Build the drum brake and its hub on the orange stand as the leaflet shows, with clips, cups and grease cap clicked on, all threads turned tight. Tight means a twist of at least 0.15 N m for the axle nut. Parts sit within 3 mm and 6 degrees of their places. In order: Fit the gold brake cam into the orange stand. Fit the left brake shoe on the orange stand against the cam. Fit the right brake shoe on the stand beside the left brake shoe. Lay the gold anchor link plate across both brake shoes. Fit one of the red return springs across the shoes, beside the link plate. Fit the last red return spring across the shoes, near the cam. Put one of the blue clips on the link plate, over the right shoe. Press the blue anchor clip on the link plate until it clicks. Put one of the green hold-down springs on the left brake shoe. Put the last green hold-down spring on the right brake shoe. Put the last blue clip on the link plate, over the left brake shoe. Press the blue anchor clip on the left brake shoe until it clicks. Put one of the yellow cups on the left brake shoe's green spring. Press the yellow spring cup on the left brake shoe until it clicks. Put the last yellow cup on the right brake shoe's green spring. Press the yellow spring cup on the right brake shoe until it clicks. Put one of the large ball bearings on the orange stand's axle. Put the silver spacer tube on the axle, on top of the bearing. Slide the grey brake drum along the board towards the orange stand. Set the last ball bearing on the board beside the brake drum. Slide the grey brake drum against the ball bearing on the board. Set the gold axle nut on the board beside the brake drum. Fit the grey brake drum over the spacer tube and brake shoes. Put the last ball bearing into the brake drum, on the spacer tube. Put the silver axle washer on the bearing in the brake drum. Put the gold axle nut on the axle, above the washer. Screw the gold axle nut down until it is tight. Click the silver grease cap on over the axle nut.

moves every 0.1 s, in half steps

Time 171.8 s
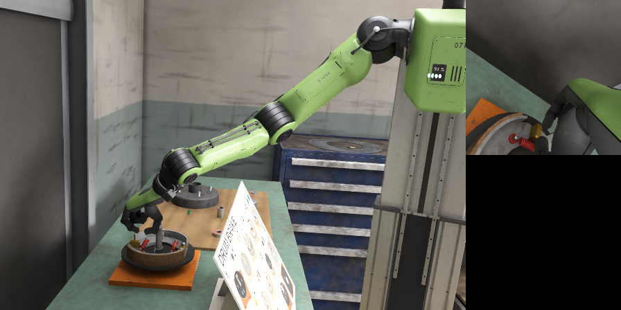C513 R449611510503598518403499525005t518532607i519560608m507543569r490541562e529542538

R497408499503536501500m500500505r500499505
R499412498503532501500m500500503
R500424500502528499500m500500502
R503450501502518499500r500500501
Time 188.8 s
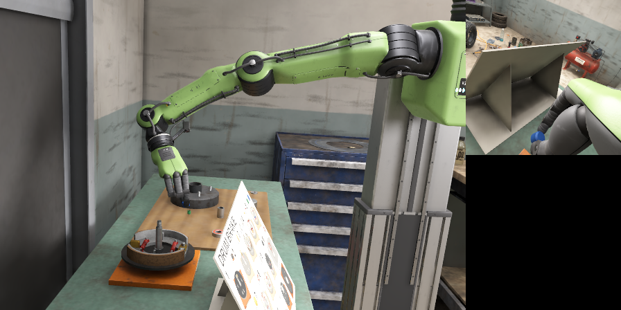C513 R476587504526597502532493406005t516532625i516560626m507544568r490541560e514510531

R499602563486488540500t501509497i501491498m500500497r500501498
R503598551485482544500t500510497m500500497r500501498
R504580533488480539500i501490497r500501498
R505556517492482529500m500501498r500501498
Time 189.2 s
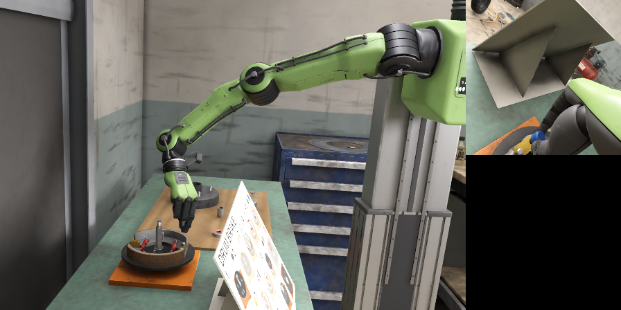C513 R475609515494599491546495411004t515533624i515560626m507544565r490543557e518517542

R503530507498490516500
Rt500506498i501493498
Rt500504499i501495499m499499501r500499501
Rm499499503r500499503
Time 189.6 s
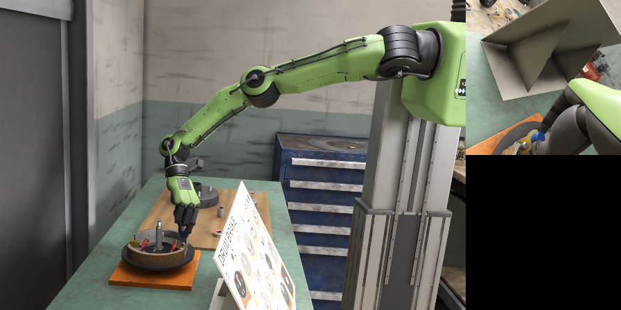C513 R475612516490599491549497413005t515532624i516560626m506545564r490543557e519519543

R502500499r500499503
R501510504498508501500m500500503r500499502
R501520508498514501500
hold
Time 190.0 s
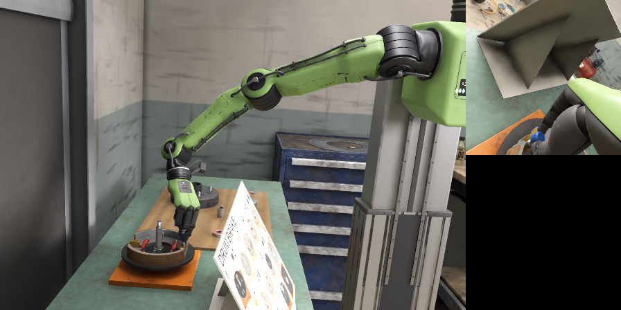C513 R475614517489599491544496410005t515532624i516560626m506544567r490542560e520521544

R501504502500504500500
hold
hold
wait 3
R500498500
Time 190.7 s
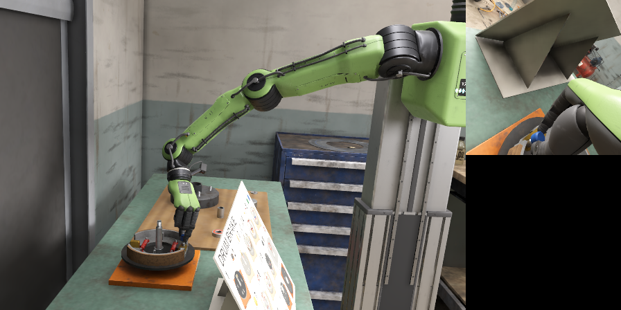C513 R475615517489599491543496410005t515532624i516560626m506544568r490541560e520521545

hold
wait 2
R500502500498502501500
R500506500498504501500
R500510500500508500500
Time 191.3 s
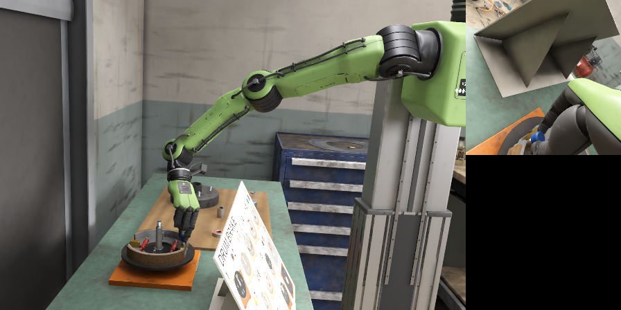C513 R475615517489599490541495409005t515532624i516560626m506544568r490541560e521522545

R500514500500512500500
R502514499500510500500
R502512499501508502500
R500508500
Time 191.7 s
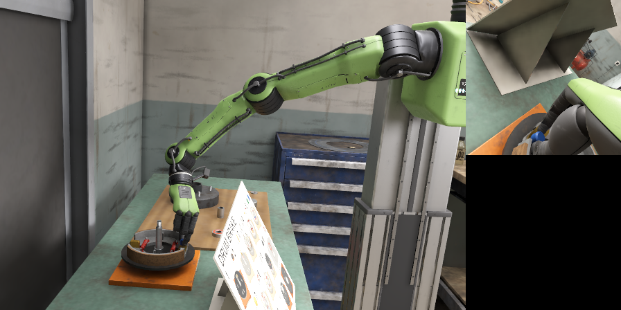C513 R475618517488599491535496406005t515532624i516560626m506544568r490541560e522523546

R500502500500502500500
hold
R500500500
Rt501504499i500496499r500500501
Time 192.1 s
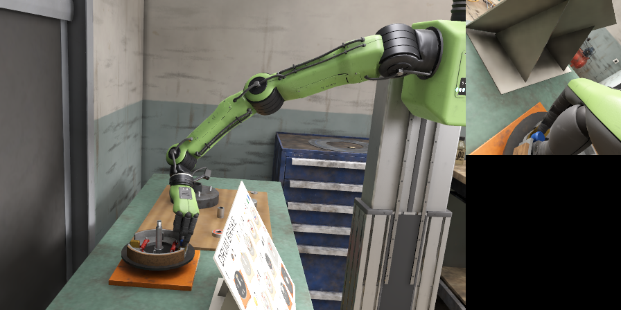C513 R475618517488599491534496406005t515532624i516560626m506544568r490541560e522523546

Rt500501500i500499500r500500501
Rt500499500i500501500r500500499
Rt500498500i500502500r500500499
Rt500497500i500503500
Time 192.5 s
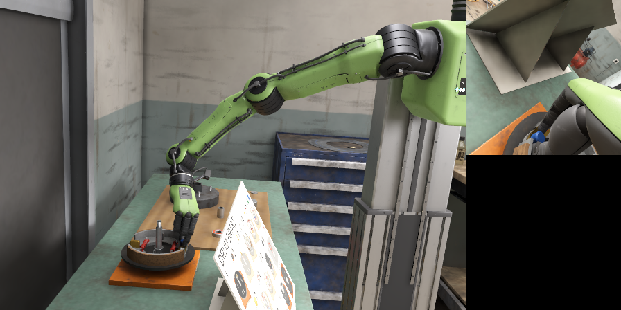C513 R475618517488599491534496406008t515530625i516562626m506544568r490541559e522523546

Rt500496500i500504500
Rt500498500m500500502r500499502
Rt500501500i499502499m500499503r500499504
Ri499500499m500499504r500499505
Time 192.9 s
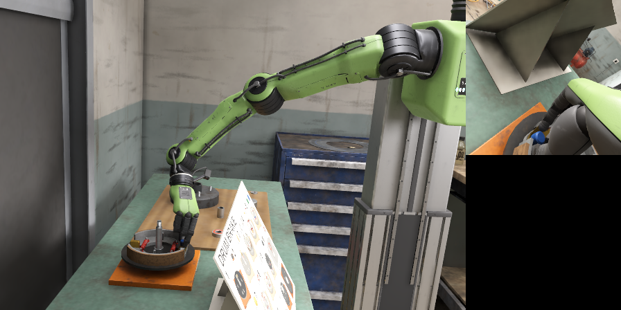C513 R475618517488599491534496406011t515529625i515565626m506544570r490540562e522523546

R500494500500496500500t500501500m500499503r500500504
R498488501500492500500t500504500i500496500m500500503r500500503
R499486503500490500500t500505499i501495499r500500501
R501486502500490500500t500503500i501497500r500500501
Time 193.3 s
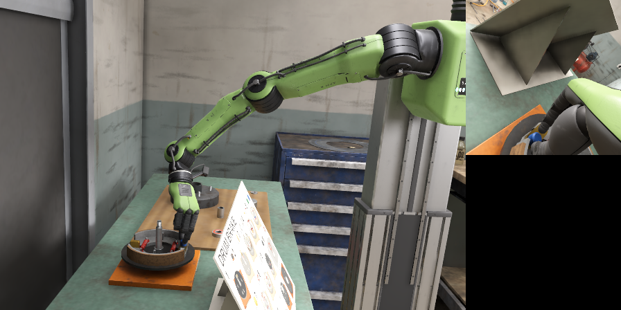C513 R475616517488599491538496408006t515532624i515562625m506543574r490540566e521522545

Rt500504499i500496499r500500499
R500496500500498500500t500499500i500501500r500500501
Rt500499500i500501500
Rt499503501i500497501r500500501
Rt500504500i500497500
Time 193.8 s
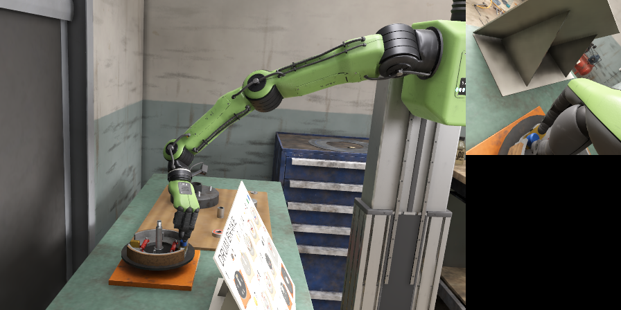C513 R475615517488599490541496409002t515535625i516559626m506544574r490540567e521521545

Rt500505500i500495500
Rt500506500i501495500
hold
Rt500505500i501495500
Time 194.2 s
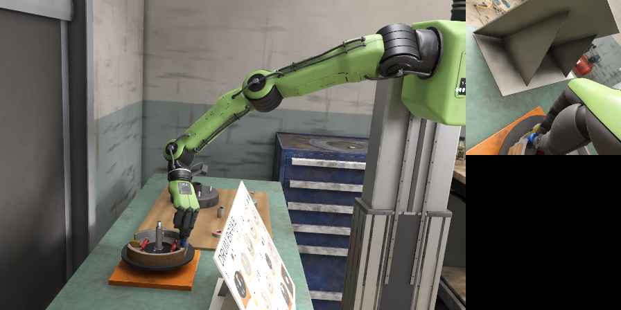C513 R475615517488599490541496409000t515541625i517554626m506544574r490540567e521521545

R500506500500502500500t501505498i501494498r500500499
R502514499500510500500t501510496i502489496m500500497r500500497
R502520499500514500500
R501530502500516500500t501508497i501491497m500500497r500500497
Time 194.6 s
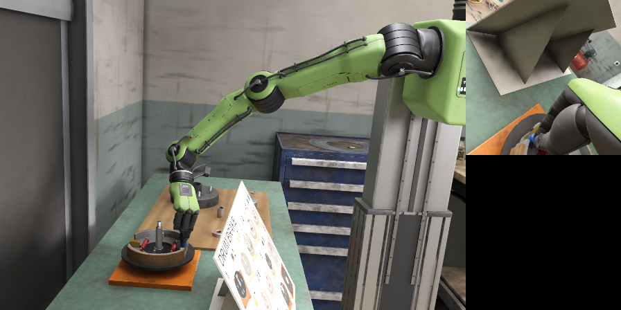C513 R475616517487599491535496407000t514542624i517553626m506544572r490540564e522523545

R501532502500514500500t501508498m500500497r500500497
Rm500500497
R498532501r500501498
hold
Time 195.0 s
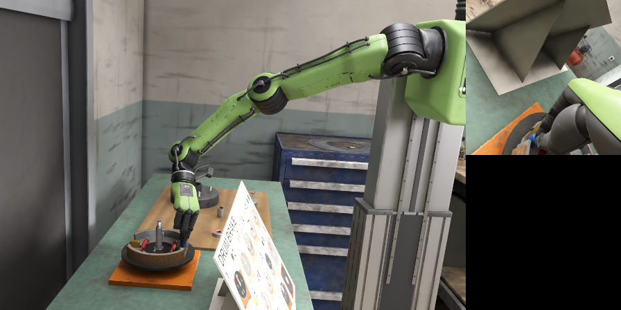C513 R475617517487599491530496405000t513543624i516553626m506544568r490541561e522524545

R488510496501500497500
hold
R490512497500500500500
Ri501490497
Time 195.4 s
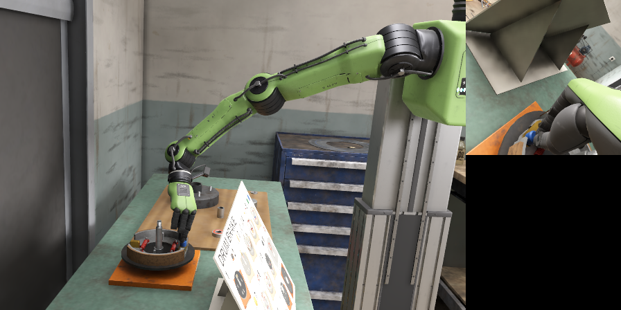C513 R474616517488599491531495405000t516543624i517553626m506544568r490541560e522524545

Rt500509497i501489496m500500499r500500499
R497506499500498500500t501510496i502488495m500500498
R497494499500492500500t501511496i502487495m500501498r500501498
R494474500501486497500t501509497i502488496
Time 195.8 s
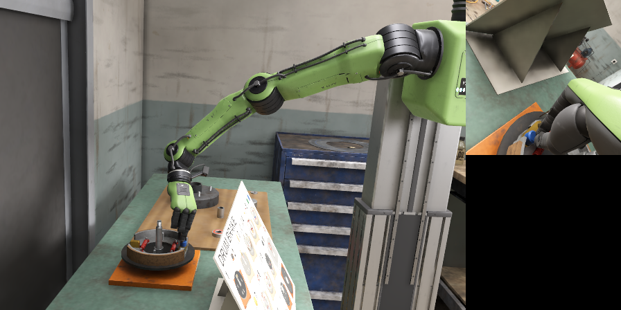C513 R473616517489599491535495406000t515543624i516553626m506544566r490542559e522523545

R494452500502484495500t501501498i501497498m500500503r500499502
R489448500505494491500t501491500i499509500m500499507r500498506
R480462499510520487500t500487500i498514500m500499508r500498507
R474482500513538484500i498511500m500500502
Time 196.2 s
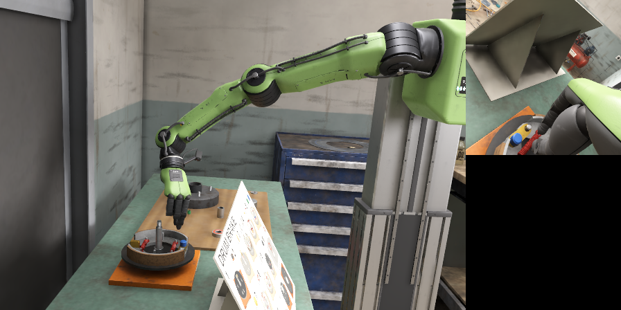C513 R470606517496600496529498404005t515533624i515562626m506543573r490540565e519518542

R476492499510536487500i499505500m500500502r500500502
R482498498505524491500
R493500498501512497500
R500500500500504500500
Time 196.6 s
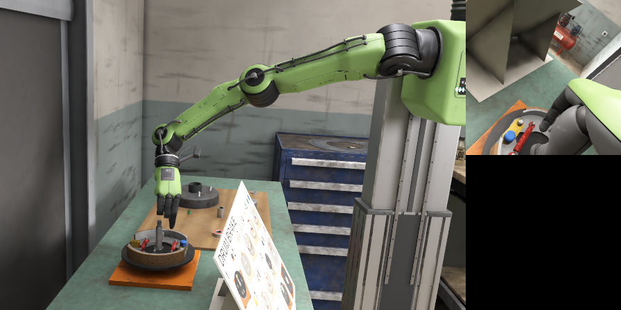C513 R467606517501600500514500401010t515529624i515565625m506543574r490540566e518518541

hold
hold
hold
hold
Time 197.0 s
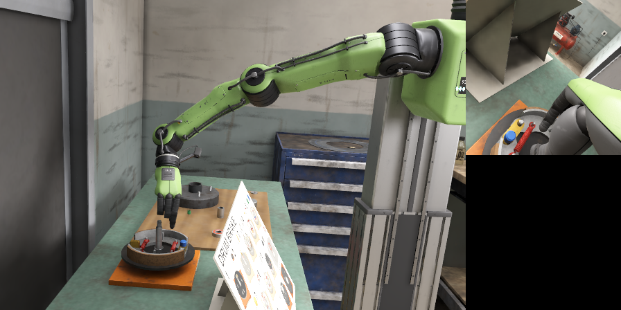C513 R467606517501600500514500401010t515529624i515565625m506543574r490540566e519518541

B493500495
B479500485
B464501474
R500498515 B453501466
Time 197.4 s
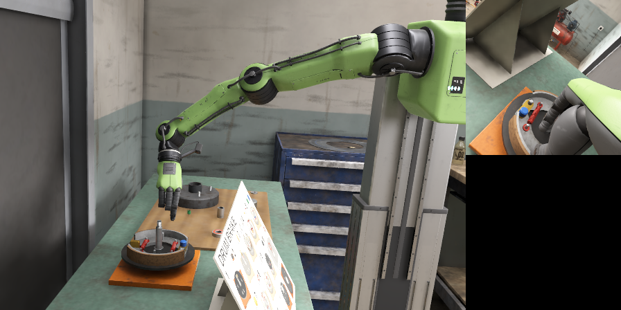C513 R465606536501600501509501400010t515529624i515565625m506543575r490540566e518517554

B446502462
B443502460
R502500499 B446502462
B453501468
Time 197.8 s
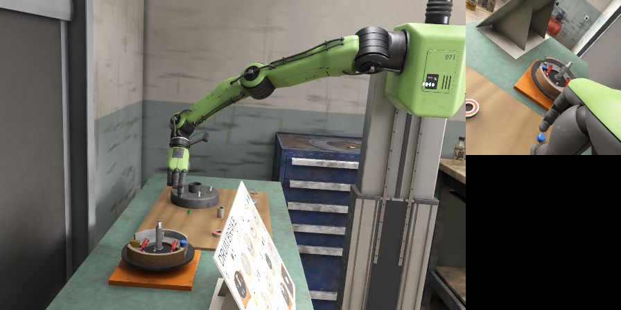C513 R465606582501600500497500400010t515529624i515565625m506543575r490540566e520518592

R500500496 B465501476
B480500486
R500500489 B493500491
B500500484
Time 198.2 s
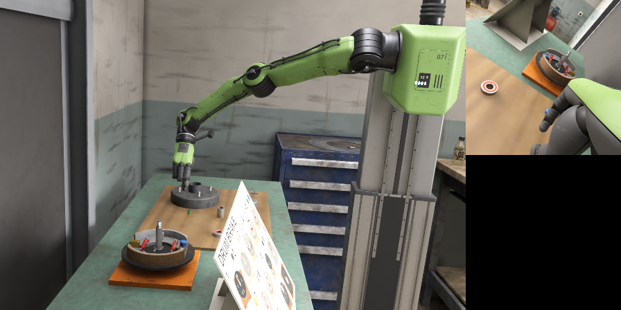C513 R467606597501600499492500400010t515529624i515565625m506543575r490540566e522518609

R500500494 B501500470
B501500463
B500500470
hold
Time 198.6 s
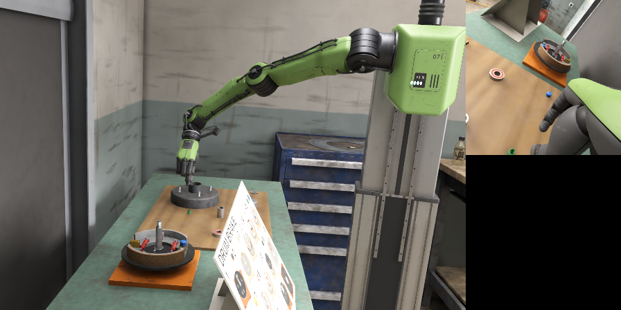C513 R468606613501600500483500401010t515529624i515565625m506543575r490540566e525518619

R500498494
hold
hold
hold
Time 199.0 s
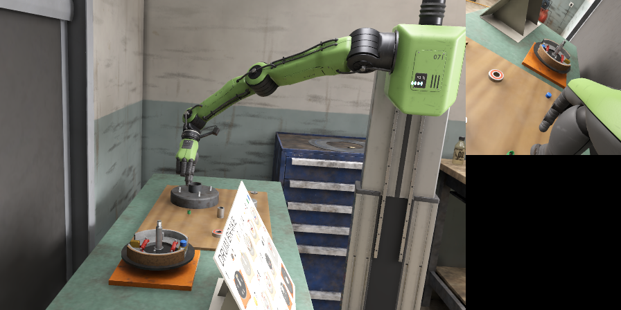C513 R468606611501600500484500401010t515529624i515565625m506543575r490540566e525518619

hold
hold
hold
R499522498501514502500
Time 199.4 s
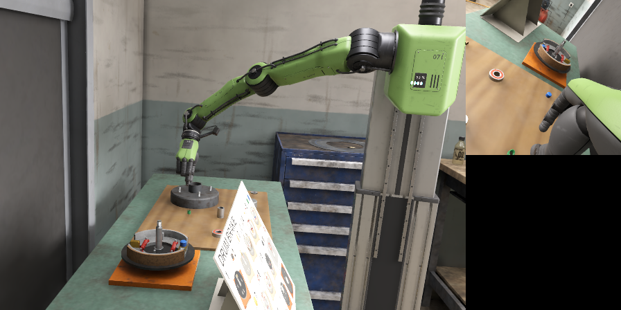C513 R468606612501600500482500402010t515529624i515565625m506543575r490540566e525518619

R500546500501528502500
R501560502501538502500
R500562500501540502500
R501552497501534502500
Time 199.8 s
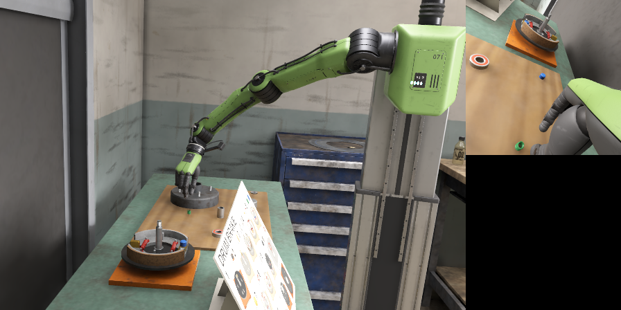C513 R468618612500600500459500409010t515529624i515565625m506543575r490540566e528524621

R502536495500524500500
R501518497500512500500
R500506500
hold
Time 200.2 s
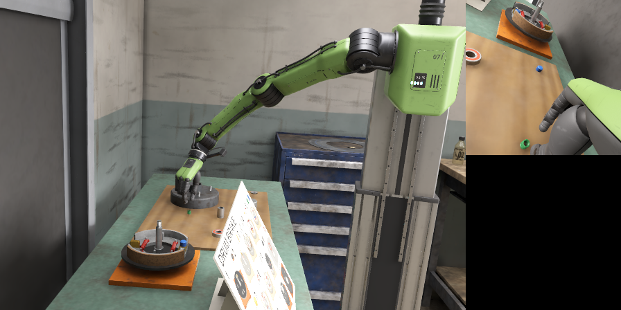C513 R469623611500600500449500414010t515529624i515565625m506543575r490540566e530526621

hold
R503520497500514500500
R505540496500528500500
R505540496500530500500
